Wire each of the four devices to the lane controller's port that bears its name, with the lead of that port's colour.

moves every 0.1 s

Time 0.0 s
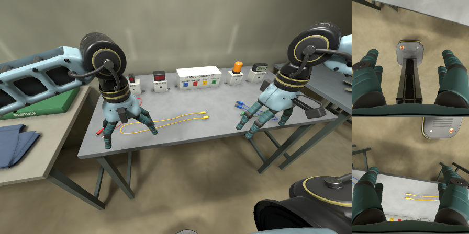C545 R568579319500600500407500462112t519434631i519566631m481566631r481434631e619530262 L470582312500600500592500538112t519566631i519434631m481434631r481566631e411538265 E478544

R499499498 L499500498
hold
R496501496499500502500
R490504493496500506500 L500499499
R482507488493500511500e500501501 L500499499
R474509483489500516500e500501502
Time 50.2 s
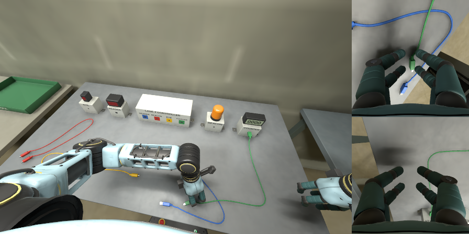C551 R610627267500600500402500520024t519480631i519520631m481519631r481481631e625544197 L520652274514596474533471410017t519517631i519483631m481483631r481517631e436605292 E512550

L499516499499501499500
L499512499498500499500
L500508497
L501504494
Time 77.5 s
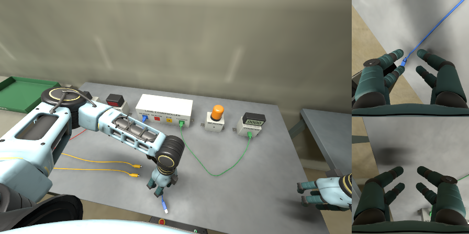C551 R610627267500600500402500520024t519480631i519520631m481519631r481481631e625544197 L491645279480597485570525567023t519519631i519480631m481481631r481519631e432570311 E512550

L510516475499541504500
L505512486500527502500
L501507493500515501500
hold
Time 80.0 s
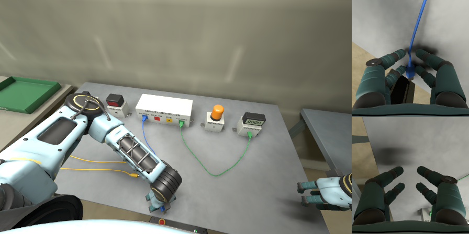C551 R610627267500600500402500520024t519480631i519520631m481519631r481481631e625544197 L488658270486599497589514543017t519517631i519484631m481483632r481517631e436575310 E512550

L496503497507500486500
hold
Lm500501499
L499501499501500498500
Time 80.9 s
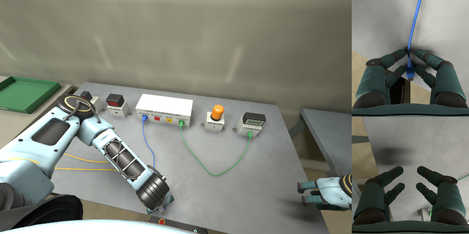C551 R610627267500600500402500520024t519480631i519520631m481519631r481481631e625544197 L487658270498600503590500544017t519517631i519484631m481483631r481517631e430576309 E512550

Lt500494500i500505500
Lt500494500i500505500
Lt500494500i500505500
Lt500494500i500505500
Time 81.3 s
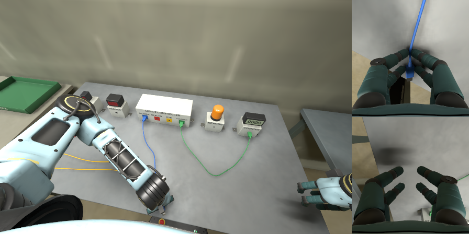C551 R610627267500600500402500520024t519480631i519520631m481519631r481481631e625544197 L487658270498600503590500544003t519508631i519489631m481483631r481517631e430576309 E512550

Lt500494499i500506499
Lt500493499i500507499
Lt500497499i500503499
Lt500483491i500524487m500522491r500478491
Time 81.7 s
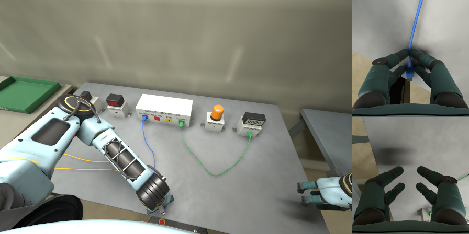C551 R610627267500600500402500520024t519480631i519520631m481519631r481481631e625544197 L487658270498600504590500544000t519506633i519490633m481483631r481517631e430576309 E512550

Lt500470479i500542467m500540474r500460473
Lt500463468i500549448m500548458r500453457
Li500549449r500454458
Lt500466471i500547451m500546459r500455459
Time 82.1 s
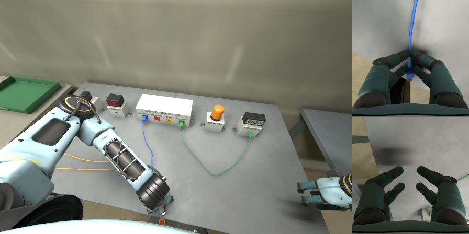C551 R610627267500600500402500520024t519480631i519520631m481519631r481481631e625544197 L487659270498600503590500544000t519502630i519493631m481486630r481512629e431576309 E512550

hold
hold
hold
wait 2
Lt500492493i500523485
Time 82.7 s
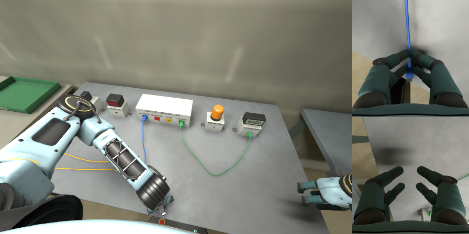C551 R610627267500600500402500520024t519480631i519520631m481519631r481481631e625544197 L487659270498600503590500543000t519502630i519493631m481486630r481512629e431576309 E512550

Lt500517501i500488500
hold
Li500487501
Li500492501
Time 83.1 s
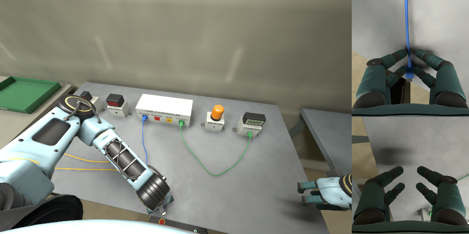C551 R610627267500600500402500520024t519480631i519520631m481519631r481481631e625544197 L487659270498600503590500543015t519516631i519486631m481486630r481512630e431576309 E512550

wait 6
L498501500
hold
hold
hold
hold
L506482512501494500500
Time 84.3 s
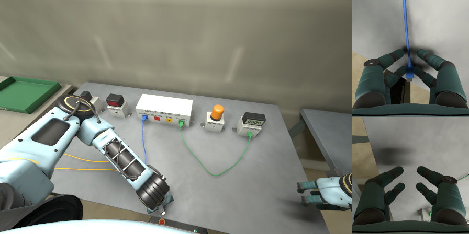C551 R610627267500600500402500520024t519480631i519520631m481519631r481481631e625544197 L487659270498600503590500544023t519519631i519481631m481486630r481512630e430576309 E512550

L513463525501486500500
L515442542501476499500
L510431554500468499500
L497428561500460499500
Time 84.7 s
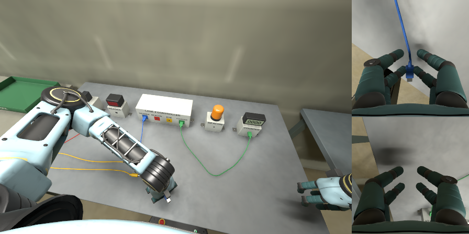C551 R610627267500600500402500520024t519480631i519520631m481519631r481481631e625544197 L491645280498600504580500560023t519519631i519480631m481486630r481512630e427568310 E512550

L482430562501455499500
L464438560501449499500
L451446557501445500500
L444457559501442500500
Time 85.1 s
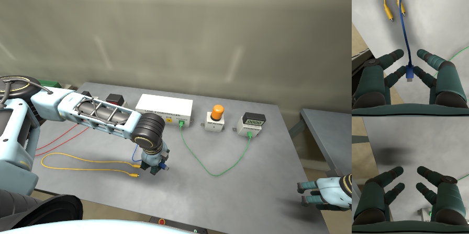C551 R610627267500600500402500520024t519480631i519520631m481519631r481481631e625544197 L486628297497600503548499588023t519519631i519480631m481486630r481512630e410557304 E512550

L440467563501440500500e452485461
L437480566502440501500
L433490566501440501500
L428502563501441501500
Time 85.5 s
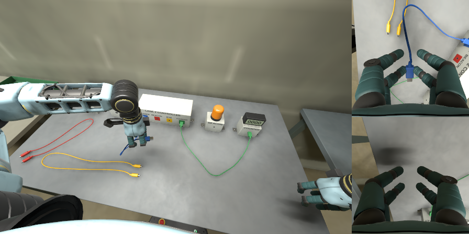C551 R610627267500600500402500520024t519480631i519520631m481519631r481481631e626544197 L468618316496600502488498599023t519519631i519480631m481486630r481512630e396553293 E512550

L424511559501442501500
L421521554501445502500
L420528550501447502500
L421536546502450502500
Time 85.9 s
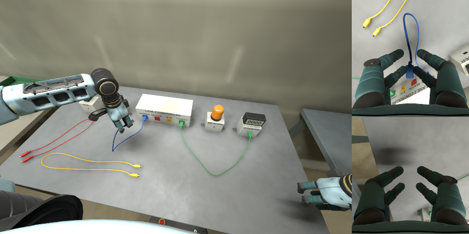C551 R610627267500600500402500520024t519480631i519520631m481519631r481481631e626544197 L447621334495600499434498575023t519519631i519480631m481486630r481512630e391555285 E512550

L423542543502452503500e498508497
L427550541501456503500e505509506
L433556540501462502500e512511515
L448556537501473502500
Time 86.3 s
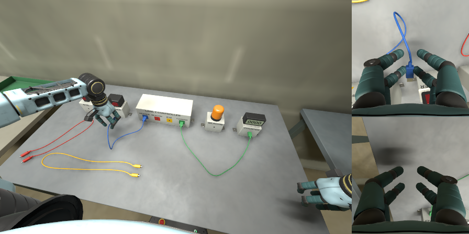C551 R611627267500600500402500520024t519480631i519520631m481519631r481481631e626544197 L422636349495600496405497530023t519519631i519480631m481486630r481512629e391558286 E512550

L464551532
L480536522
hold
hold
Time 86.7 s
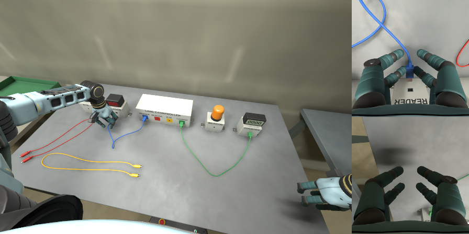C551 R611627267500600500402500520024t519480631i519520631m481519631r481481631e626544197 L413649357495600495402496517023t519519631i519480631m481486630r481512629e397563292 E512550

hold
hold
hold
L500500500
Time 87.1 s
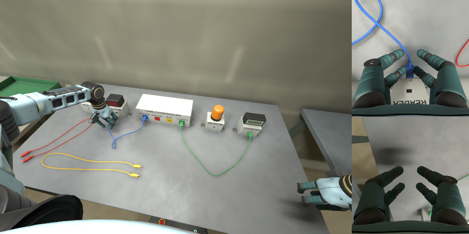C551 R610627267500600500402500520024t519480631i519520631m481519631r481481631e626544197 L413650358494600496402495517023t519519631i519480631m481486630r481512629e397563292 E512550

hold
hold
L502497509
L504496518501499499500
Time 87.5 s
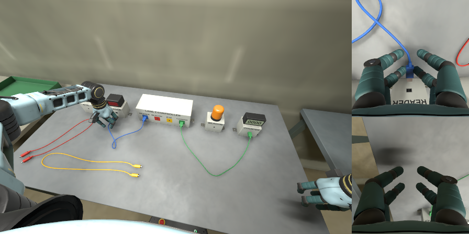C551 R610627267500600500402500520024t519480631i519520631m481519631r481481631e626544197 L413650358494600496402495517023t519519631i519480631m481486630r481512629e398563293 E512550

L505497522
L505499520
L503501514
L502501509500500500500
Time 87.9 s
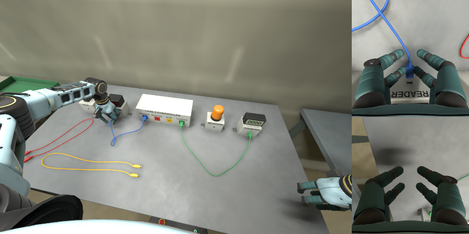C551 R610627267500600500402500520024t519480631i519520631m481519631r481481631e626544197 L414650365495600496401496517023t519519631i519480631m481486630r481512629e402565297 E512550

L500501505
L499500503
L500500502
L501500501
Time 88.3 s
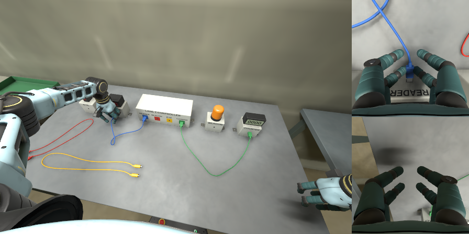C551 R610627267500600500402500520024t519480631i519520631m481519631r481481631e626544197 L414650366495600496401496517023t519519631i519480631m481486630r481512629e404565298 E512550

hold
L500500500
L500499502
L500499503
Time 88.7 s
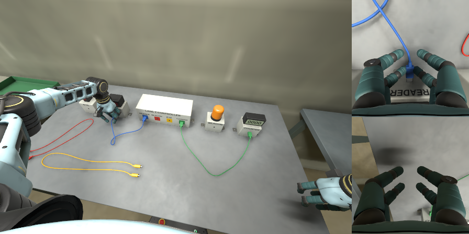C551 R610627267500600500402500520024t519480631i519520631m481519631r481481631e626544197 L414650367495600496401496517023t519519631i519480631m481486630r481512629e405566299 E512550

L501498504
L501499505
L501499506
L501500506
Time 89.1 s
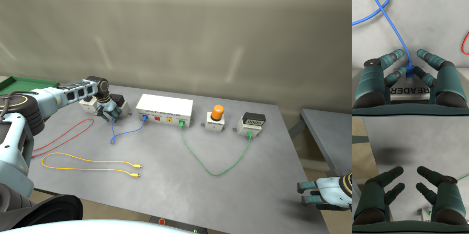C551 R611627267500600500402500520024t519480631i519520631m481519631r481481631e626545198 L415650368495600496401496517023t519519631i519480631m481486630r481512629e406566300 E512550

L501500506
L501499507
L501499508
L502500509
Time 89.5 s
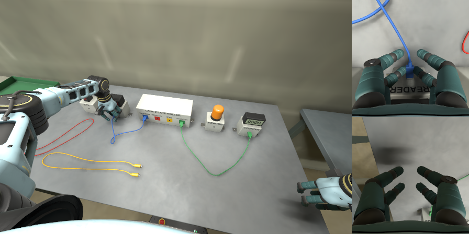C551 R611627267500600500402500520024t519480631i519520631m481519631r481481631e626545198 L415650370495600496402496517023t519519631i519480631m481486630r481512629e408567302 E512550

L502500509
L502500510
L502500509
L501500509
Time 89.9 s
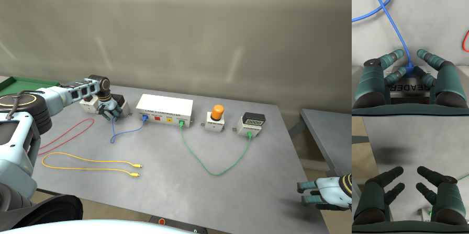C551 R611627268500600500402500520024t519480631i519520631m481519631r481481631e626545199 L415650371495600496401496517023t519519631i519480631m481486630r481512629e409567303 E512550

L501500509
hold
hold
hold
L500500503
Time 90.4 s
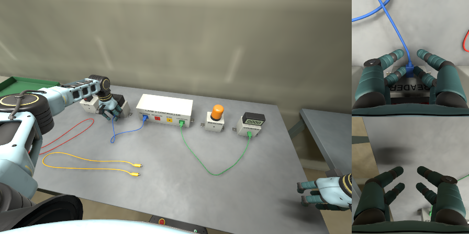C551 R611627268500600500402500520024t519480631i519520631m481519631r481481631e626545199 L415650371495600495402496517023t519519631i519480631m481486630r481512629e410568304 E512550

L499500497
L499500496
hold
hold
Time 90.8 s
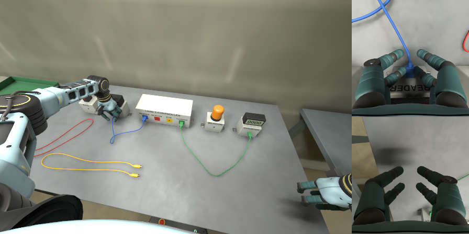C551 R611627267500600500402500520024t519480631i519520631m481519631r481481631e626545197 L415650369495600496401496517023t519519631i519480631m481486630r481512629e407566301 E512550

hold
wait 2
Rm500501500
Rt500494502i500506502m500507502r500493502
Rt500479504i500521504m500522504r500478504
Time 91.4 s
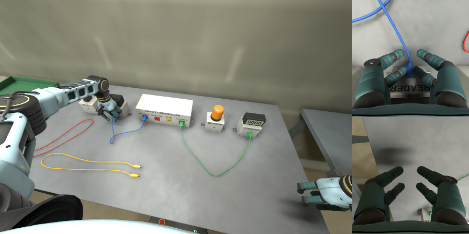C551 R610627267500600500402500520024t519480631i519520631m481520631r481480631e626544197 L415650369495600496401496516023t519519631i519480631m481486630r481512629e407566300 E512550

Rt500464502i500536502m500537502r500463502
Rt500462498i500539498m500539498r500461498
Rt500474496i500529496m500529496r500471496
hold
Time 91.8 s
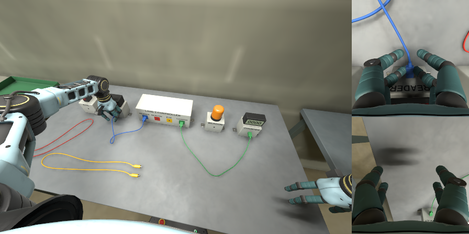C551 R610627267500600500402500520105t519438632i519559633m481560633r481440633e625544197 L415650369495600496401496517023t519519631i519480631m481486630r481512629e407566300 E512550

hold
Rm500502499r500498499
R498500500500502500500t500505500i500494500m500495500r500506500 Lm500539472r500462472
R488501506500510500500t500512500i500488500m500488500r500512500 L499500499m500515493r500485493
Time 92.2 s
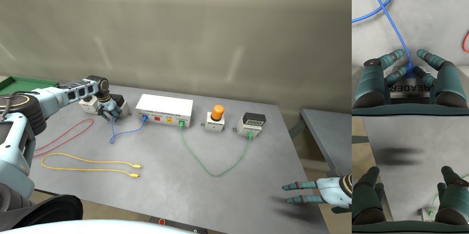C551 R610627267500600500402500521109t519437631i519563631m481563631r481437631e626544197 L415650369495600496401496517023t519519631i519480631m481486630r481512630e407566300 E512550

R475502514500519500500t500512500i500488500r500512500 Lt500501500i500499500m500499500r500501500
R457504526500527500500t500511500i500489500m500490500r500511500
R442505535500530501500t500511500i500489500m500490500r500511500 L500500499
R427507539500530501500t500511495i500489496m500489498r500511496 L500499500
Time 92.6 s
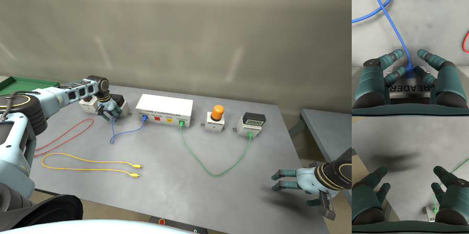C551 R598629275500600499411500545079t519453631i519548631m481550632r481451631e629551207 L415650369495600496401496517024t519520631i519480631m481483630r481514630e407566301 E512550

R417507537500529501500t500511489i500489491m500490494r500511491 L500496498t500499500i500501500
R409508529500528501500t500516482i500486484m500488487r500514484e495554585 L499485488
R405507520500527501500t500514485i500485484m500484483r500515484e483553585 L499472474m500502499e470480480
R405507508500527501500t500511489i500488487m500486485r500512487 L499463455r500498499e457474465
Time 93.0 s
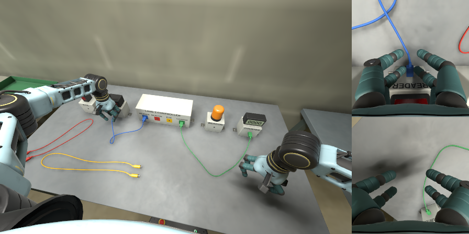C551 R575631283500600498426501567048t519470615i519534618m481536621r481466618e629567231 L415646366495600497401495517023t519519631i519480631m481484630r481514630e403564297 E512550

R407508499500526501500t500509494i500491491m500490489r500509491 L500460438501501499500m500499500r500502500
R411509498501526502500t500508497i500492495m500492493r500509495 L503464426m500497501r500504501
R414510502501526502500t500502498i500492497m500492496r500508497 L505468419500501498500m500496501r500505501
R415510509501526502500t500503499i500498498m500497498r500503498 L507474416500501497500r500504501
